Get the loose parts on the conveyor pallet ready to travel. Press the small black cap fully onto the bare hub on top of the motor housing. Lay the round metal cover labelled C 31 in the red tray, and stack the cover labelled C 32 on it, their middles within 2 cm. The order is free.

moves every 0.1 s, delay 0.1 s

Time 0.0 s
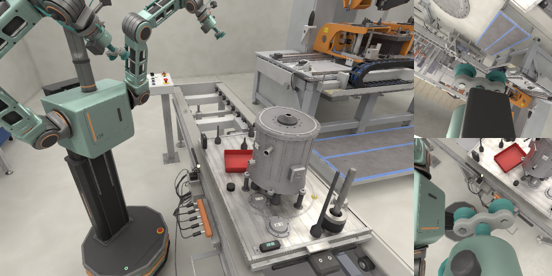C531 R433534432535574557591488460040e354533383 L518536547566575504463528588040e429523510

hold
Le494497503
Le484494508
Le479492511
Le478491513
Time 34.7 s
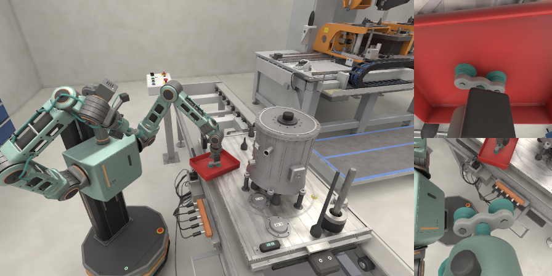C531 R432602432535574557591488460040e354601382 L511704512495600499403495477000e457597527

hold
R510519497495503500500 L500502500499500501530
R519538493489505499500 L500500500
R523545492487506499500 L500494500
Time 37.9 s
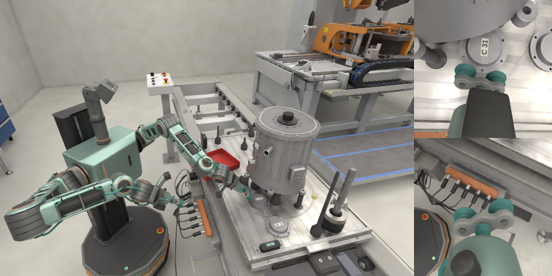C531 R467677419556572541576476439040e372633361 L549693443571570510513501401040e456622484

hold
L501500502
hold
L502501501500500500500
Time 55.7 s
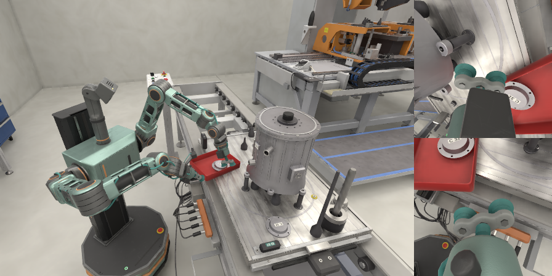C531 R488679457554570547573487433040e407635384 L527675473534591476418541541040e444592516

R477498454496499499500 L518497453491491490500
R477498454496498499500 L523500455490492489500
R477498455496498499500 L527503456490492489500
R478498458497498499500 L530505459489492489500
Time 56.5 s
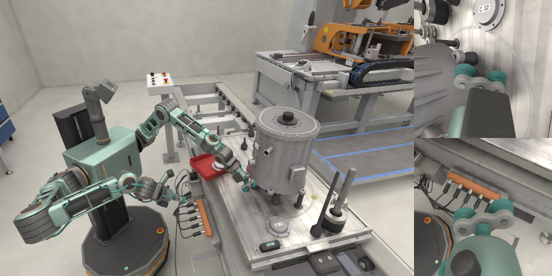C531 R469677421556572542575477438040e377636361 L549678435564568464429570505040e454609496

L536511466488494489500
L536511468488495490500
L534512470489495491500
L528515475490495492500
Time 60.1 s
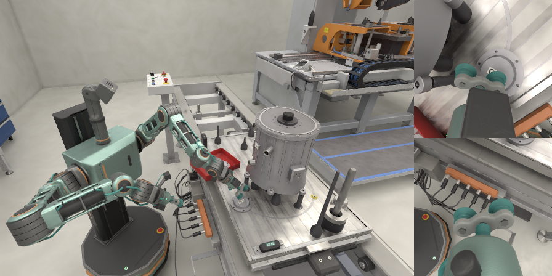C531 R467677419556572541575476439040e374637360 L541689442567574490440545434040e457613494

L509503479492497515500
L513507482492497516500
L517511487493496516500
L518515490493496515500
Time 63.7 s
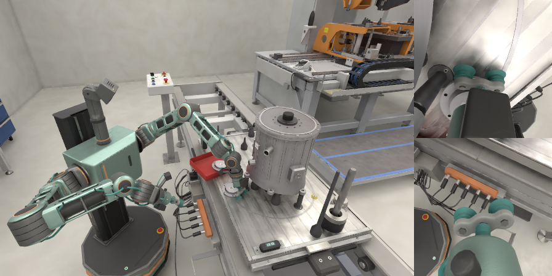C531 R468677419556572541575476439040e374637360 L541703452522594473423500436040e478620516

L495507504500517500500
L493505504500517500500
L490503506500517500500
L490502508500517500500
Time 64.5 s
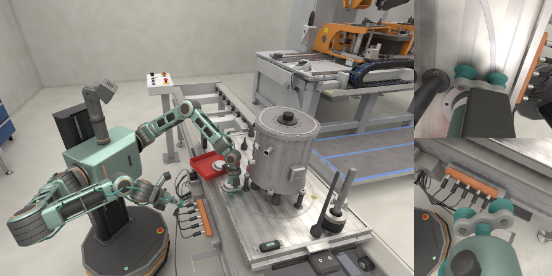C531 R467677419556572541575476439040e374637360 L534706457506594466401500484040e479619523

L495501509501517500500
L495501508501516500500
L496501507500515500500
L498501505500509500500
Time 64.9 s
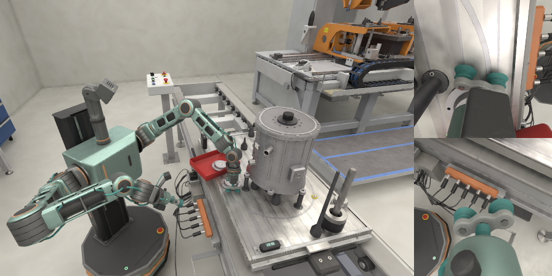C531 R467677419556572541575476439040e374637360 L532706461497594466400500510040e479618524

hold
hold
hold
R516505514502499501500 L500496497
R533510528504499502500 L499489494499501500500
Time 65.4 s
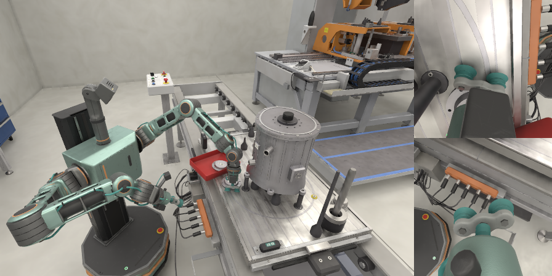C531 R468677419556572541575477439040e377637361 L531706461495594467401500515040e479618525

R540512534505499502500 L497478496499506500500
R539511534505499501500 L494468502500511500500
R536511533506499501500 L489467516500512495500
R537511534506499501500 L488474532500512491500
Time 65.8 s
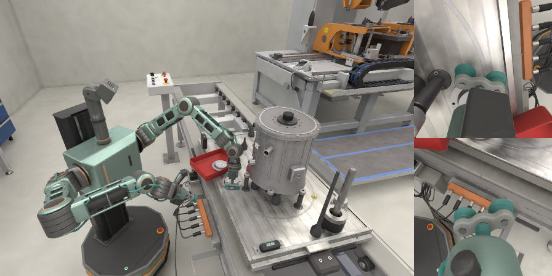C531 R485682433553570548578484439040e395639371 L529695461493594467403502526040e474611527

R538511534505499501500 L494484543499513490500
R539512534505500502500 L503491548500512489500
R538512533505500501500 L513494545500511490500e491489522
R536512531505499501500 L520494539501511490500e497496518
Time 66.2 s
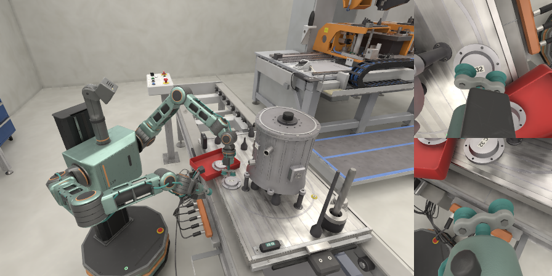C531 R502687448549568554579491439040e411644384 L528689480502594466411517542040e466603538

R533512529505499501500 L523495534501510491500
R530511526504500501500 L521496527501508493500
R526510522504500500500 L512498516501505495500
R523510519503500500500 L504499505
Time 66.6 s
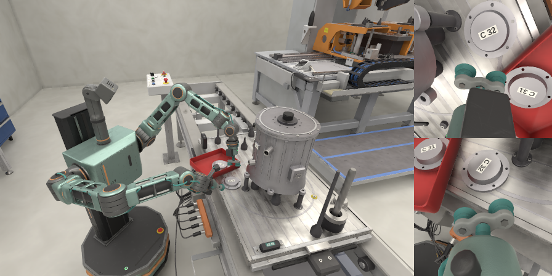C531 R514692458547566559580497440040e420649396 L537687492508594466420526553040e467603542

R518512515503500500500
R514512512503500500500
R508508507
R502502503500500500500
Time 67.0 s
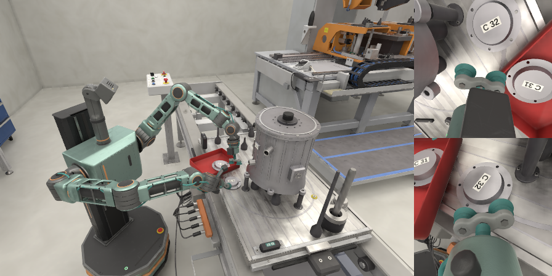C531 R523697465546563562580500440040e426655406 L538687494509594466421528555040e467603542

hold
hold
R501501500 L502505498504500503500
L505509496509501506500
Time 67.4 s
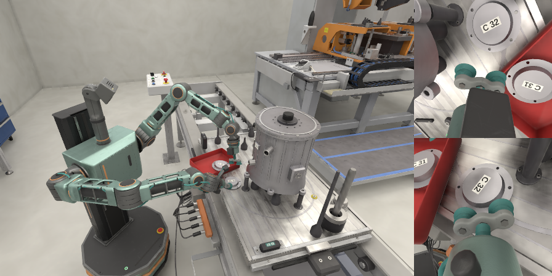C531 R523697466546563562580500440040e427655407 L538687494509594466421528555040e467603542

R501502500 L507511495511501507500
R501502500 L507510495511500507500
R501501501 L506510495511500507500
R501501501 L506513496511501507500
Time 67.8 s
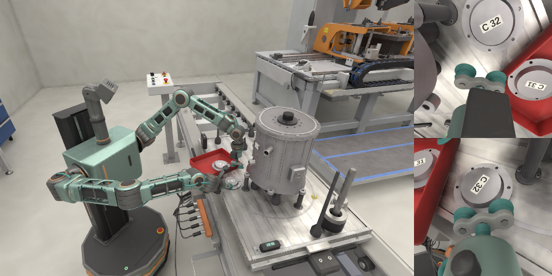C531 R524698466546563562580500440040e427655408 L541691492500598480420511558040e471608532

L503525497507501504500
R502502501 L501535499
R503503504 L500533501
R504505507 L500524501
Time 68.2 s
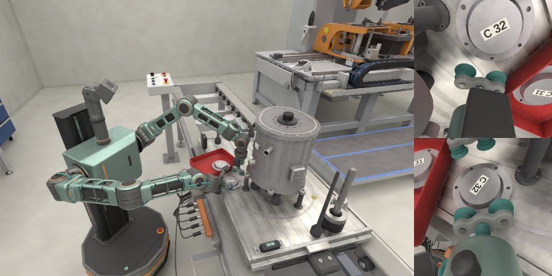C531 R525698466546563562580500440040e428656409 L542701490493599491420500560040e476615524

R505506507 L499513499
R505507507
R504507506 L498502498
R504507506 L498502497
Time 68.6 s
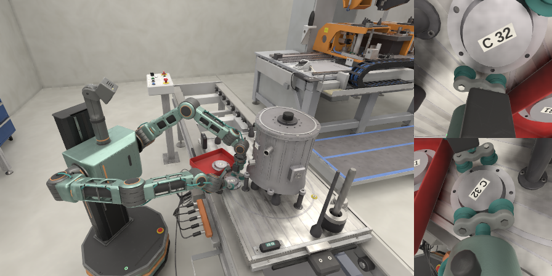C531 R527701469546563562580500440040e429658413 L542708490494599491420500560040e478618523

R504505507 L496501495
R505503507 L495500493
R504499506 L496496495500500501500
R502491503 L498489497
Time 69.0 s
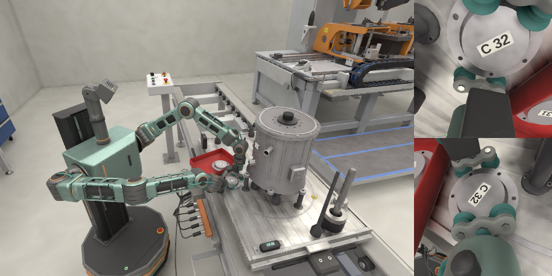C531 R528703471546563562580500440040e431659417 L541708489494599491420501559040e478618522

R501472503 L498473497
R501459503 L497459497
R500469504 L497468497
R500488504 L497487497
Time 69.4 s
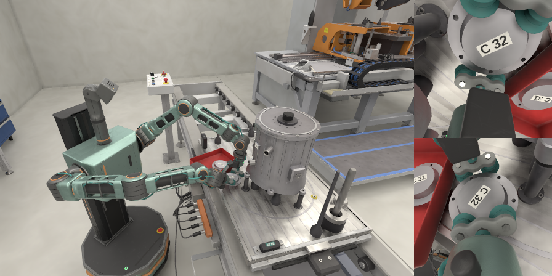C531 R529691471547563562580500440040e430652419 L541696489494599491419500559040e474613523

R502499503
L499499497
hold
hold
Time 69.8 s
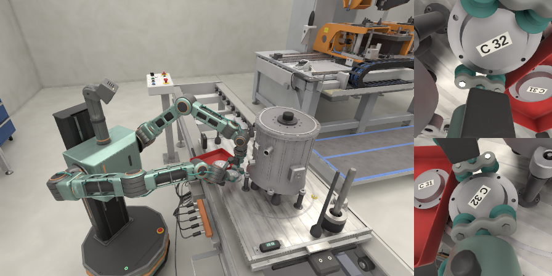C531 R529690471546563562580500440040e430652419 L541695489493599491419500559040e474613523

L498498497
R501500504 L498498497
R497495512500501500500 L495493505500502500500
R492488524500502500500 L491487516500504500500
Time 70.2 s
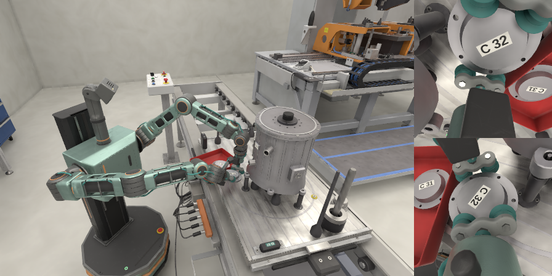C531 R529690471546563562580500440040e430652419 L541695489493599491419500559040e474613523

R489488532500503500500 L489487523499505500500
R488493534500503501500 L488492526499505500500
R489497535500503501500 L489497526500505501500
R489499534499504501500 L488498526501505501500
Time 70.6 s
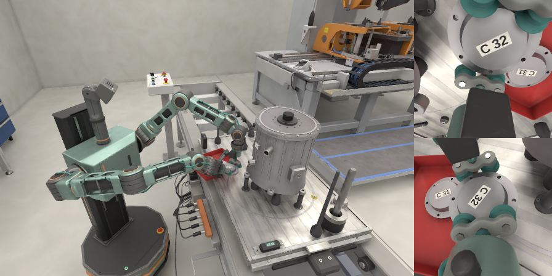C531 R524686484549564559577501436040e429648421 L537691500493599491423500564040e469606529

R489500534499504501500 L488499526501505501500
R488499535500504500500 L488498527500505500500e492490513
R488499535500504500500 L488499527500505500500
R489500534500503501500 L488499526500504501500
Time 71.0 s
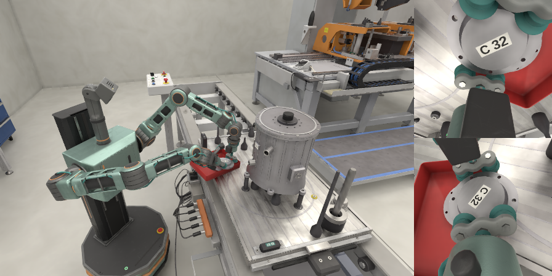C531 R520686495551565556573501432040e429647425 L534691511492599493427499568040e466603533

R493500524500502501500 L491498517500503501500
hold
R500500503
R501499502
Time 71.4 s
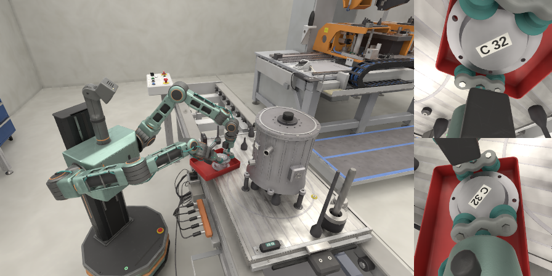C531 R517686505552567553570502429040e430646430 L531691520491599493430499571040e464601536

hold
hold
hold
hold
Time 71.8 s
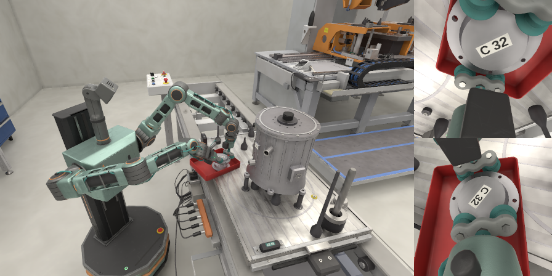C531 R517686505552567553570502429040e430646430 L531691520491599493430499571040e464601536

R500510503 L497508498
R499519504 L496517499
R500519504 L496518498
R500514503 L497513497
